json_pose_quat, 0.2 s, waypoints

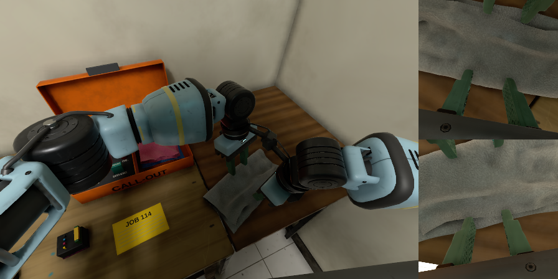R 404 -172 842, 25 19 -95, 61 -80 0, 35. L 481 -119 854, -17 -12 -98, -60 80 0, 40. Base. Head -6 49. Camera 193 -8 1306, 66 -7 -75, -10 -100 0
{"right": {"position": [0.404, -0.172, 0.842], "rotation": [0.050, -0.936, -0.315, -0.148], "gripper": 0.035}, "left": {"position": [0.481, -0.119, 0.854], "rotation": [0.100, 0.316, -0.943, 0.032], "gripper": 0.040}, "base": [0.000, 0.000, 0.000], "head": [-0.100, 0.850]}

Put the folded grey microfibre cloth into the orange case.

{"right": {"position": [0.404, -0.172, 0.843], "rotation": [0.050, -0.936, -0.316, -0.148]}, "left": {"rotation": [0.100, 0.315, -0.943, 0.031]}}
